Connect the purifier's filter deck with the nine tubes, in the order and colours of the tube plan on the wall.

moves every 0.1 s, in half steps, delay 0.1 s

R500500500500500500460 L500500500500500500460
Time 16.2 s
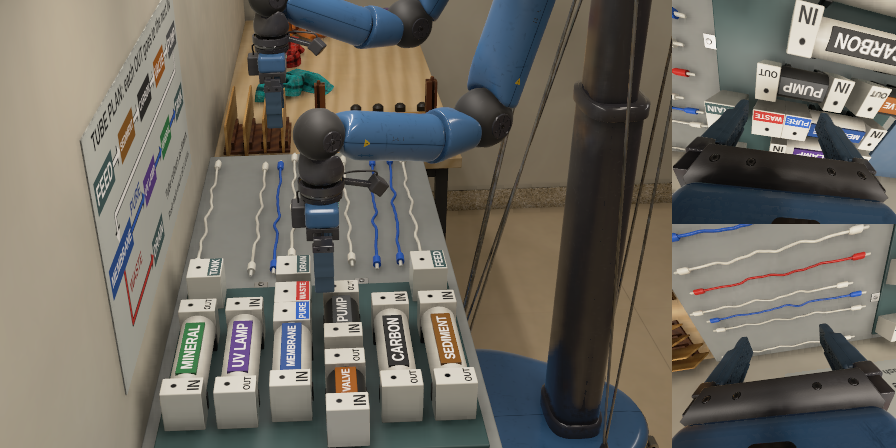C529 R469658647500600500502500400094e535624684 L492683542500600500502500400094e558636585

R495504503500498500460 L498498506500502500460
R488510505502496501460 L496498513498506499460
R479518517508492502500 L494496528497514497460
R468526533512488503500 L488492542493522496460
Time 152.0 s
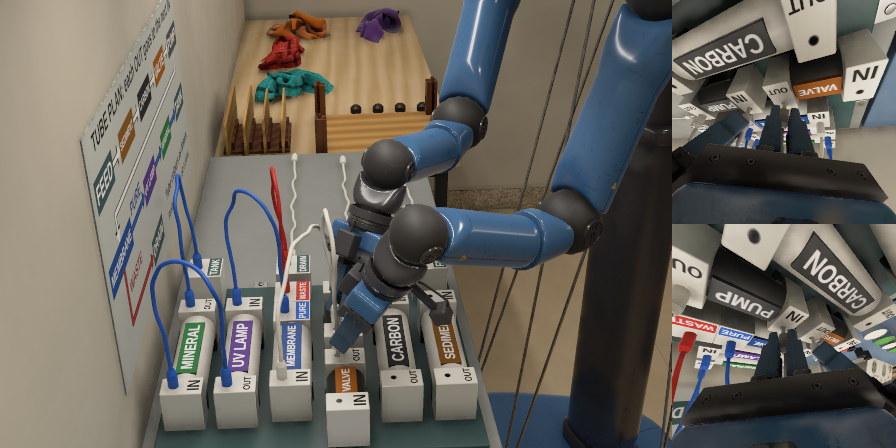C529 R497688521466587464573499431012e553650613 L498688503457587524452500412013e584659536

R502518501 L503516500
hold
L501516498
hold
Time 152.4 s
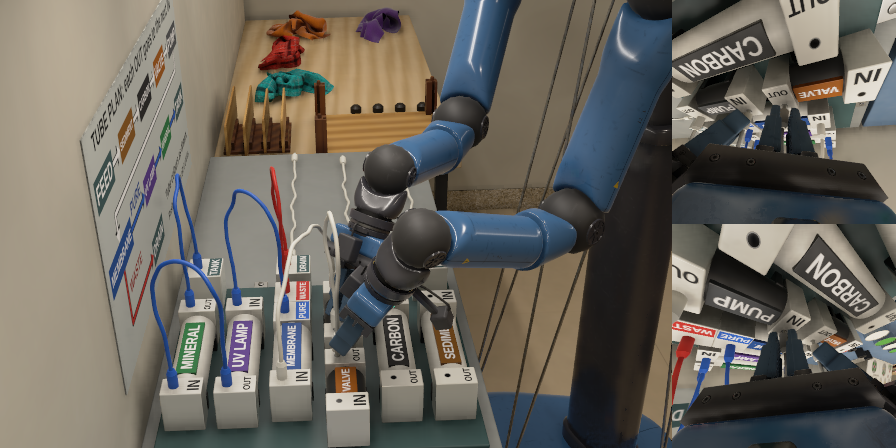C529 R497690521465586463573500431013e553651614 L498689503455586524452499412013e585659537

hold
hold
R500518500504484498500 L501516496499516494500
R499526502505470496500 L499524494497532493500
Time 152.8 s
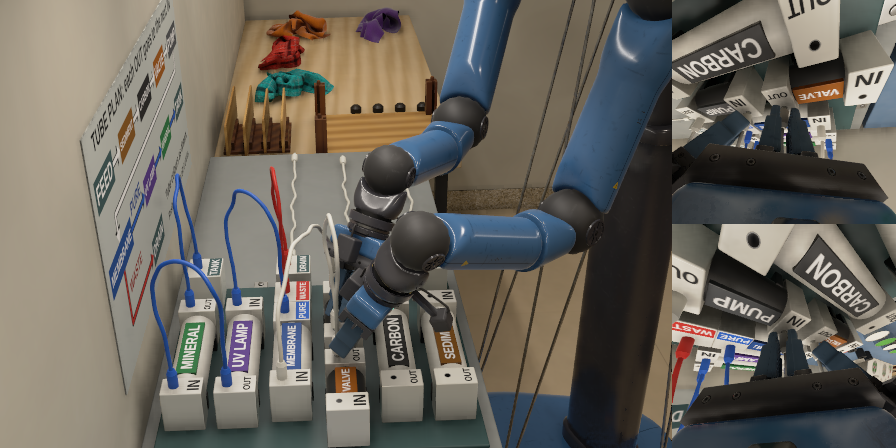C529 R497690521466586463574500432013e553651614 L498690503456587524450500413013e584659536

R499530502506464495500 L500528493497536493500
R497532500508462496500 L499530492499536494500
R497534500508464496500 L499532492497536493500
R497534500508468496500 L499532492496530495500
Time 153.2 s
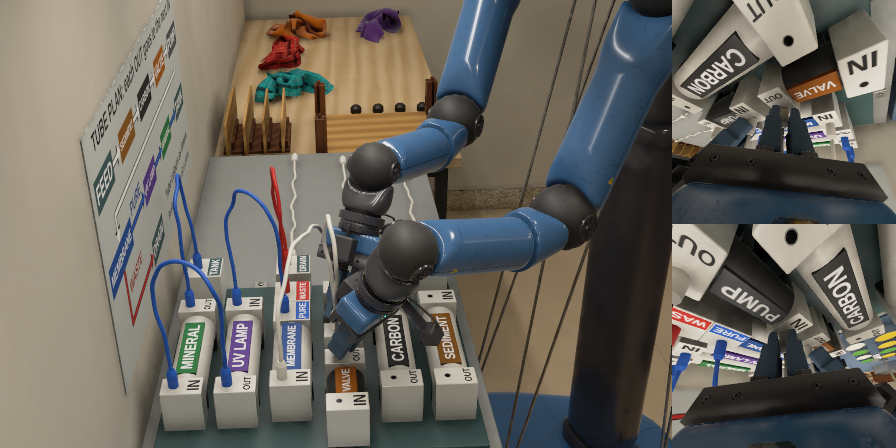C529 R497690522476586456588500452013e550650615 L498690503464587534431500428013e579655531

R499534502508494496500 L499534494496504495500
R500534500508522496500 L501534496497478493500
R501532498508534496500 L502534497497464493500
R501532498506536495500 L502534497497462493500
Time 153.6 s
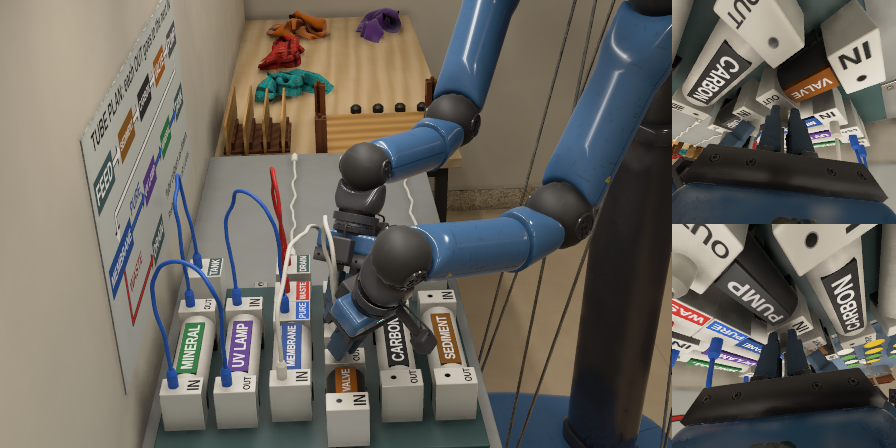C529 R497691522478586455590500456013e550650615 L498690503465587535427499431013e578654530

R501530498506536495500 L502532497499462492500
R501530498506532495500 L502532497500468493500
R500530500506506495500 L501532496500494493500
R499532502506478495500 L499532494500520493500
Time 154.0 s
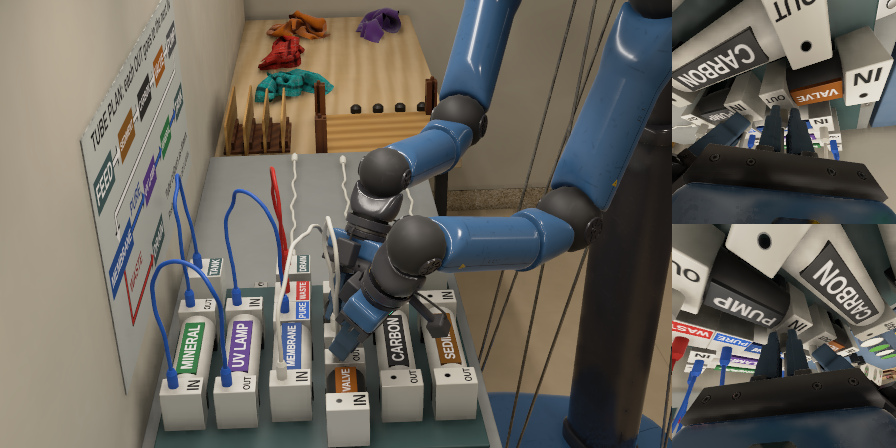C529 R497691521467587462575500434013e552650613 L498691503457587525448499415013e584659536

R497532500506466495500 L499532492499532492500
R497532500506462495500 L499532492497536493500
R496532502506462495500 L499532492497536493500
R496534502508468496500 L499532492497530493500
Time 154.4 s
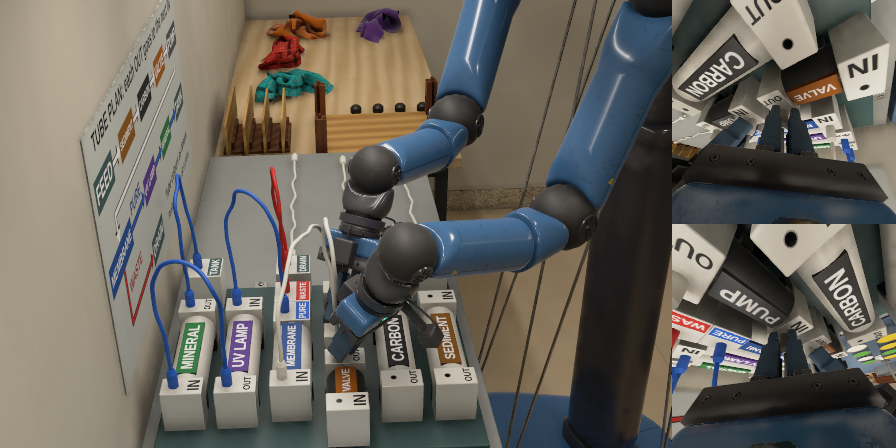C529 R497691522476587456587500451012e550650615 L498691503464587533431499428013e579655532

R497534500508494496500 L500532493497504493500
R500534500508520496500 L502532494497478493500
R501534498506534495500 L503532495497464493500
R501536498506538495500 L503532495499462494500
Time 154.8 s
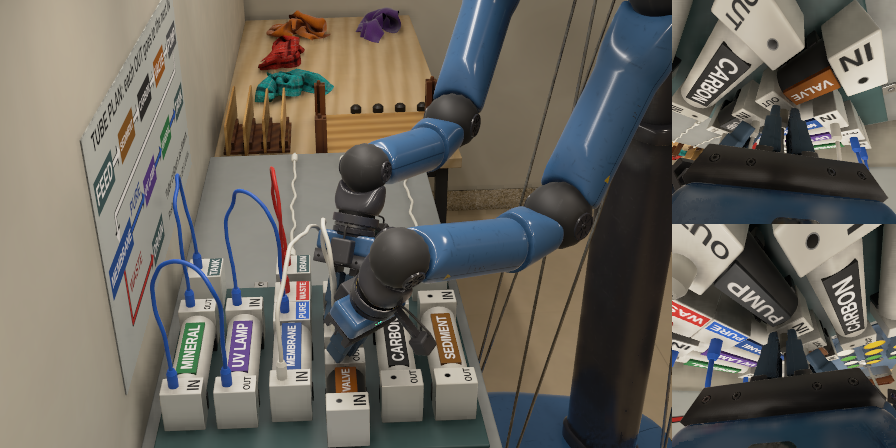C529 R497691522478587455590500457013e549650615 L498691503466587535427499432013e578654531

R501536498506538495500 L502532497499462494500
R501534498506534495500 L502530497500464493500
R500522500506522495500 L501520498501476496500
R500510500503508495500 L501508498
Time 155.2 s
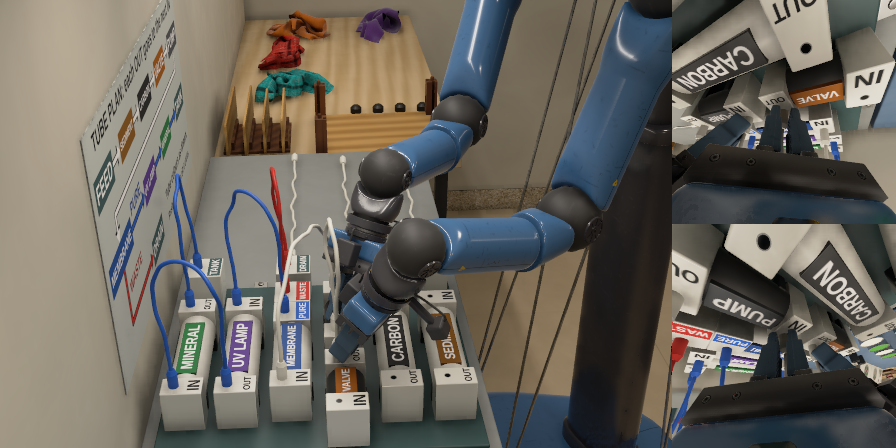C529 R497692521467586462575500434013e552650613 L498691503457587525448499414013e584659536

R500502500502502497500 L500500500502498497500
R500496500501502498500 L502494501
L502492501
hold
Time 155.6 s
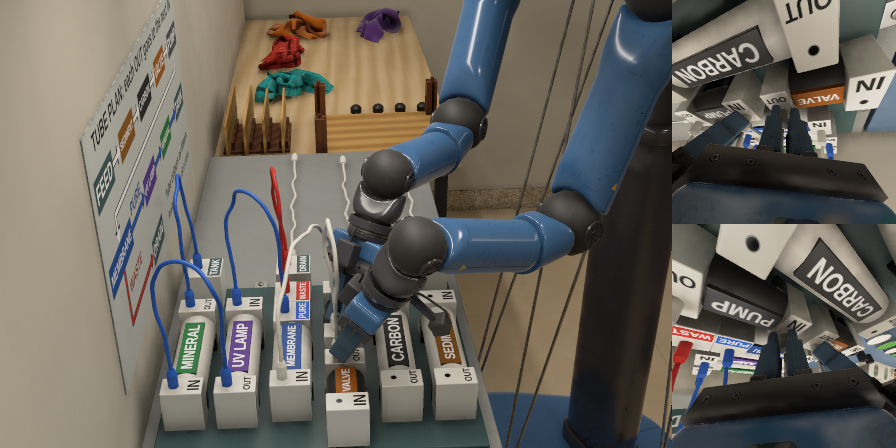C529 R497692521466587464572500431013e553651613 L498691503458587524452501413013e584660537

L503492500499500502500
hold
R500496500499500502516 L502492501500500503516
hold
hold
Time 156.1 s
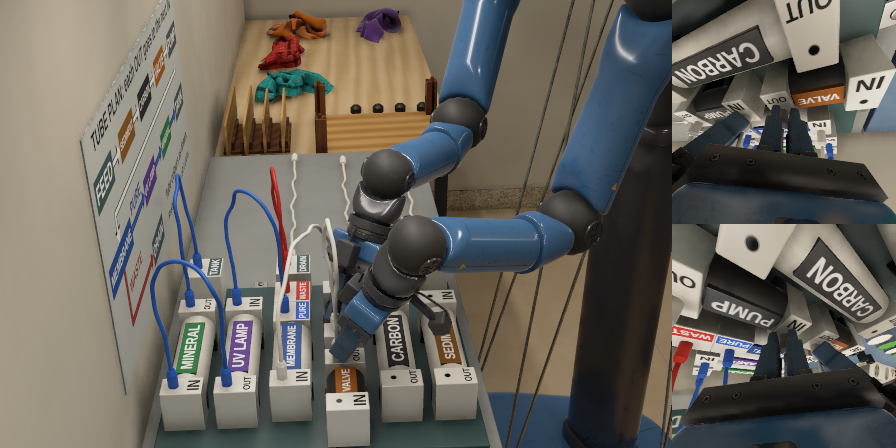C529 R497692521466587464572500431013e553650613 L498691503457587524452500412013e585659537

hold
L502492501500500500500
R502500501
R502500501 L503504500
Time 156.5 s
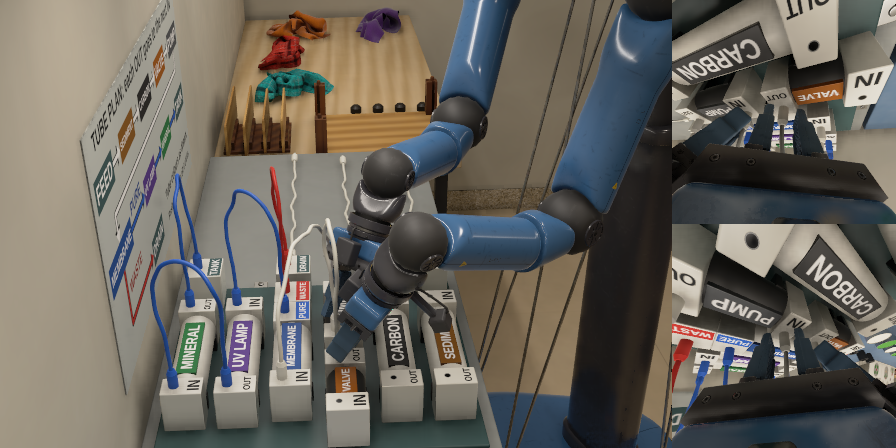C529 R497691521466587464572500431029e553650613 L498690503457587524452500412029e584659537

R507496507 L507502497
R516492516 L512496494
R527482531503498502500 L521488491
R534472546507498505500 L529482486
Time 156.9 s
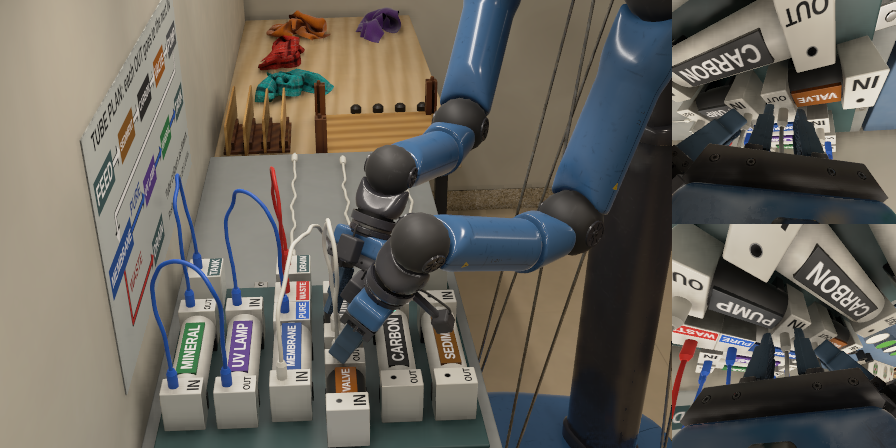C529 R500690524466587464573500431029e555653616 L500690502457587524452501412029e586660536

R535468564513498509500 L534478490497502500500
R530470580520496514500 L538476495494504498500
R517480590524496515500 L537480507491508496500
R505488597527496514500 L531484519487512494500
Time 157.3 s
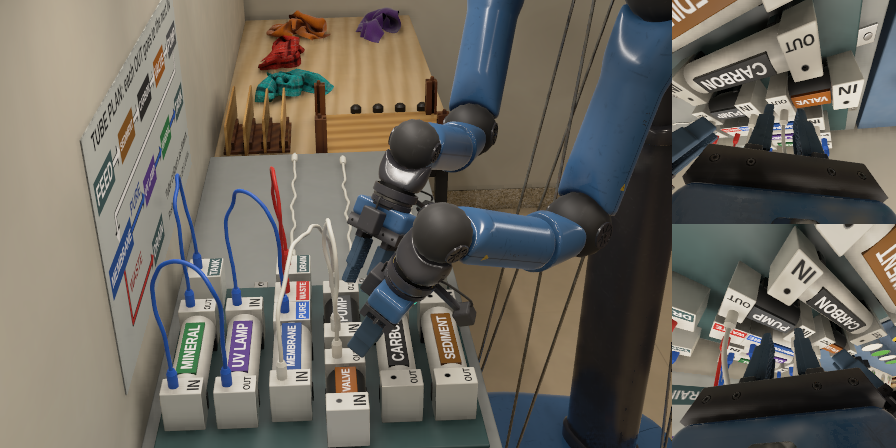C529 R507683539460587473574514434029e561659625 L508684500458588522450498414029e589661537

R496494600528496512500 L522490528485514494500
R490498601529496511500 L514494532485514494500
R487504601529496508500 L511498532485514494500
R483506601529496508500 L508498530485512494500
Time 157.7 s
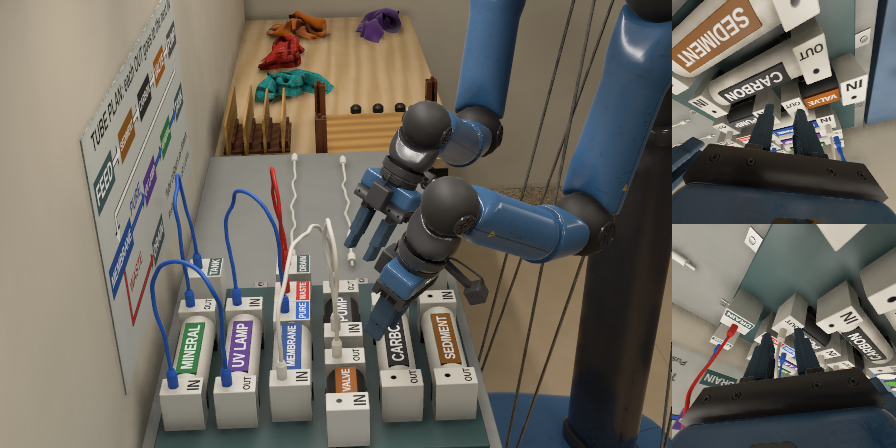C529 R506682561452587489574533441029e565663635 L513683506464592516441491420029e591663542

R480508601530496506500 L506498529483512496500
R478510600531496505500 L505498528482514495500
R478510600529496504500 L505498528482514495500
R477510599530496502500 L502498528483512496500
